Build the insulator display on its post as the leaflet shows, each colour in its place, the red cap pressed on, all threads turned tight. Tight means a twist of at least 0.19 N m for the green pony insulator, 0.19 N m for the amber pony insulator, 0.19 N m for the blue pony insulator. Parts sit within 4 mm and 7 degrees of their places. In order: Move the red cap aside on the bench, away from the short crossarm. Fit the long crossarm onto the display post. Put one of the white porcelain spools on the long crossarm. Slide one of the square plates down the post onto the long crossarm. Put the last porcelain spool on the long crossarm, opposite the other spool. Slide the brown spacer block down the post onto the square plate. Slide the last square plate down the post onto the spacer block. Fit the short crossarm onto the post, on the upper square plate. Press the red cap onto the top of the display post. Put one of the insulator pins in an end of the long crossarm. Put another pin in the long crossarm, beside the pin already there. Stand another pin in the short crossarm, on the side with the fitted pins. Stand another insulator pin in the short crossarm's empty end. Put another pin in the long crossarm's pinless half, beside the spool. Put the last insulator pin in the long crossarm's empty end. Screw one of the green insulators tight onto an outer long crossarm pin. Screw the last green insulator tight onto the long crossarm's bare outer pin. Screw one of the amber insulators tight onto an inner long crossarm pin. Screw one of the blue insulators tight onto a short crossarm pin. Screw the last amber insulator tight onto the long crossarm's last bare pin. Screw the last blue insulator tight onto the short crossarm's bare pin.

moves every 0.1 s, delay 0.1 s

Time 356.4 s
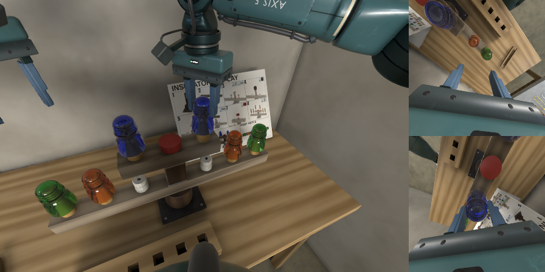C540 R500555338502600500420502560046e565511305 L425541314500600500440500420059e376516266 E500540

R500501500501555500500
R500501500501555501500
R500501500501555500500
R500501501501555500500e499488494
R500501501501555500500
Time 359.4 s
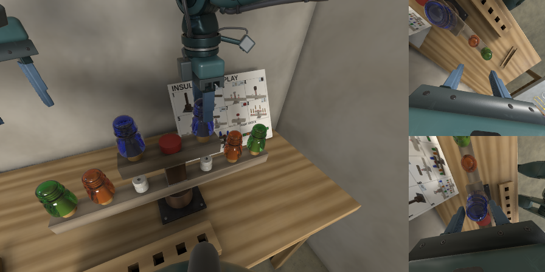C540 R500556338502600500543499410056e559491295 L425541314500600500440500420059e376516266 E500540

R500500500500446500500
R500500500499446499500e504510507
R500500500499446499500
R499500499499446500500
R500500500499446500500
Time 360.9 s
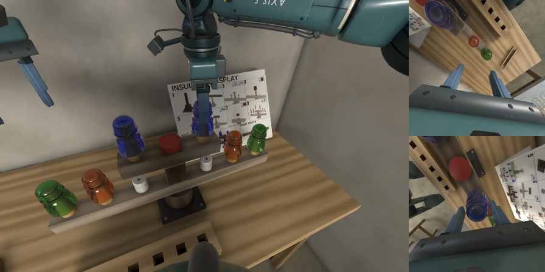C540 R500556338502600500481500598056e565508304 L425541314500600500440500420059e376516266 E500540

R500500500499446500500
R500500499499446500500
R500500500499446500500
R500500500500450499500
R500500500500467499500
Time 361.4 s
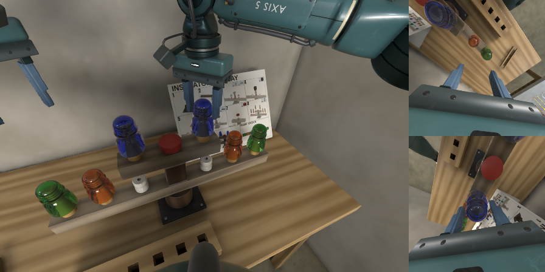C540 R500556338501600499409501541056e566513306 L425541314500600500440500420059e376516266 E500540

hold
hold
hold
R499500500500505500484
R499500500500512501500
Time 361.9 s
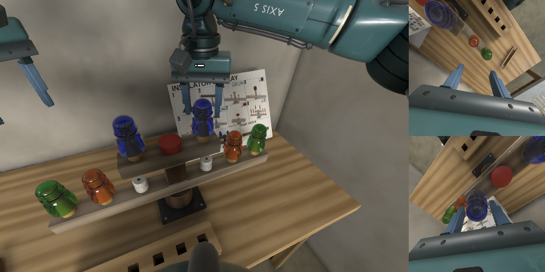C540 R500556338502600500401502513056e565514307 L425541314500600500440500420059e376516266 E500540

R500500500500528501500e501493497
R500501500501544500500
R500500500501553500500
R500500500501555501500
R500501501501556501490
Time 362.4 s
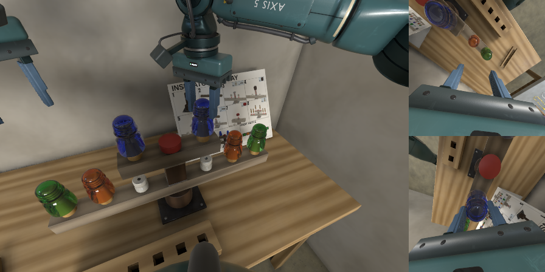C540 R500556338502600500423502564047e565511305 L425541314500600500440500420059e376516266 E500540

R500500501501556500500
R500500501501555500500e499489496
R500500501502555500500
R500500501502555500500
R500501500502555500500
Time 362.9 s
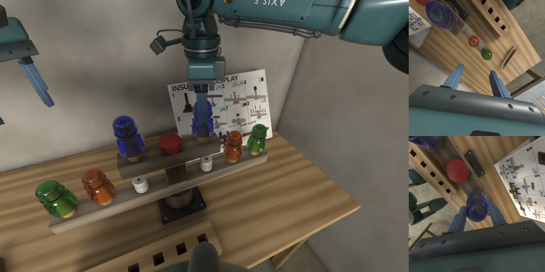C540 R500556338501600499511501599047e565507304 L425541314500600500440500420059e376516266 E500540

R501501501502555500500
R501500501502555500500e497487493
R501500501501556499500
R501500501501556499500
R501501500501555499500
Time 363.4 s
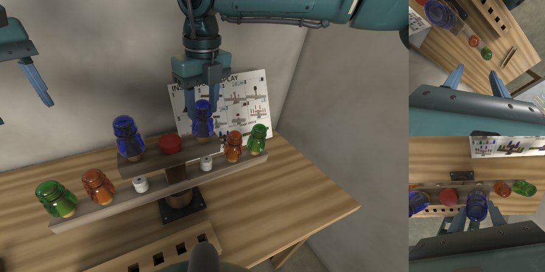C540 R499556338500600499589500546047e564502301 L425541314500600500440500420059e376516266 E500540

R501501500502555499500
R501500500501555498500
R501500501500554499500e491486492
R501500501500546499500
R501500501501535499500
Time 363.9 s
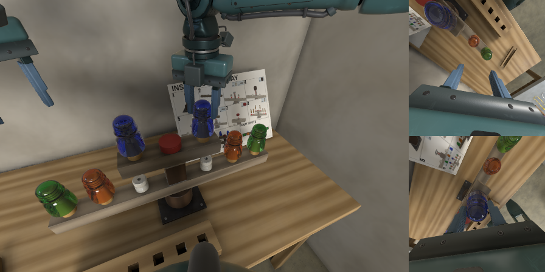C540 R500557338501600499588499452047e562496298 L425541314500600500440500420059e376516266 E500540

R500500501501520499500
R500500501
hold
hold
R500500502
R499500503
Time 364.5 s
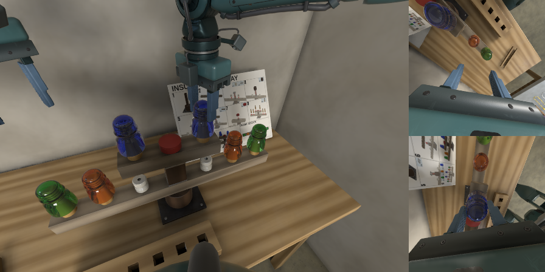C540 R500557338502600500569499427047e560494296 L425541314500600500440500420059e376516266 E500540

hold
R499500503
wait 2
R499500504
R499500505
hold
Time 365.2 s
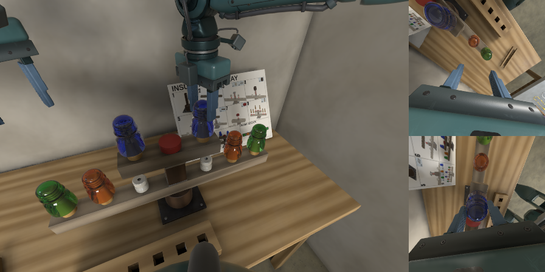C540 R499557338502600499569498427047e560494297 L425541314500600500440500420059e376516266 E500540

hold
hold
R498501503
R498500504
hold
hold
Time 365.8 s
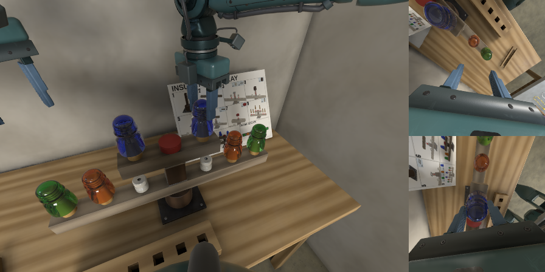C540 R499557339502600499569498427047e559494297 L425541314500600500440500420059e376516266 E500540

hold
R499501503501501501512
hold
hold
hold
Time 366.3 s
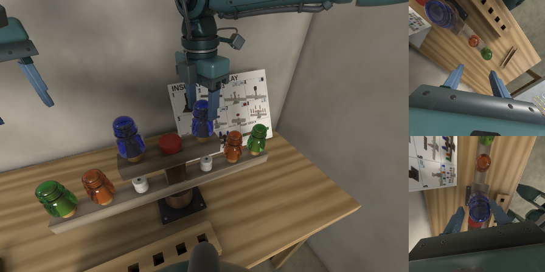C540 R499557340502600500568499427059e559494297 L425541314500600500440500420059e376516266 E500540

R499492499
R499479500
R508469497500498500500
R523467492500493500500
R540473487499488500500
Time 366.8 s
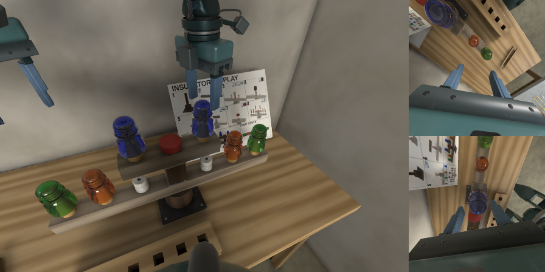C540 R501548339501600500569499428059e560492295 L425541314500600500440500420059e376516266 E500540

R552484483499484500500
R558494481500482500500
R559497480500481500500
R560497480499481500500e555507475
R560498480499481500500
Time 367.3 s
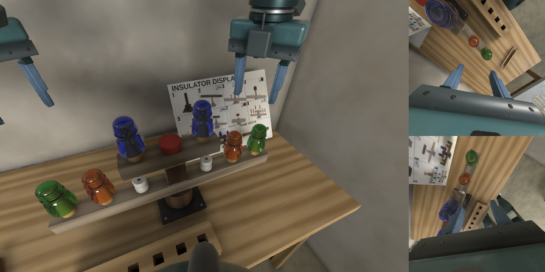C540 R528542329501600501588500452059e586490286 L425541314500600500440500420059e376516266 E500540

R560499480500481500500
R560500479500481500500
R559500480500482499500
R559500481499482499500
R553500483499483499500e532523470
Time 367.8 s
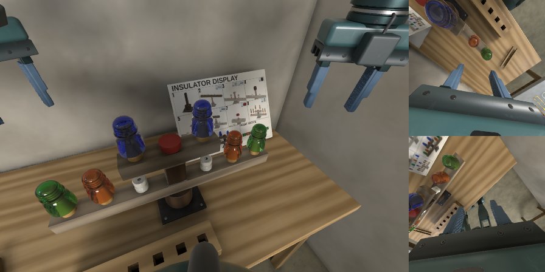C540 R559541319500600501599500483059e612499271 L425541314500600500440500420059e376516266 E500540

R543500486499487500500
R528500491500492500500
R513500496500496499500
hold
hold
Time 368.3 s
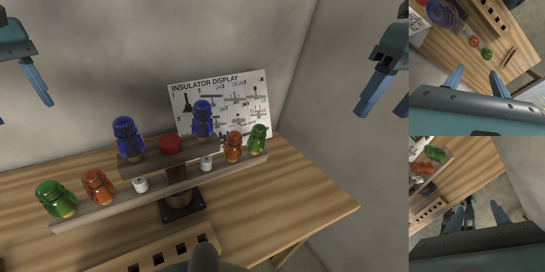C540 R575541314500600500600500501059e623509260 L425541314500600500440500420059e376516266 E500540

hold
hold
hold
hold
hold
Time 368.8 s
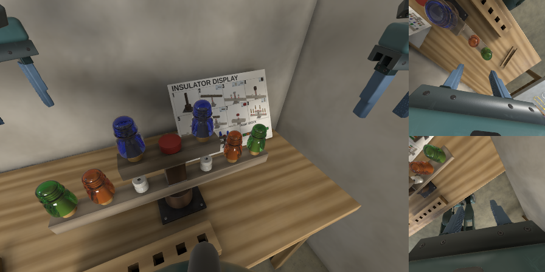C540 R575541314500600500600500501059e623508260 L425541314500600500440500420059e376516266 E500540

hold
hold
hold
hold
hold
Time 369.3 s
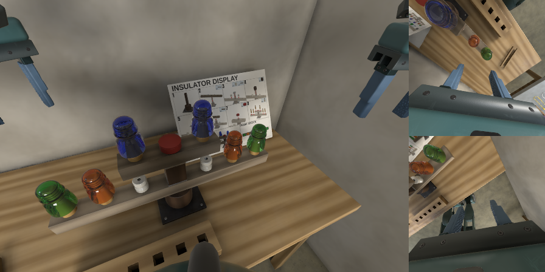C540 R575541314500600500600500500059e623508260 L425541314500600500440500420059e376516266 E500540

done
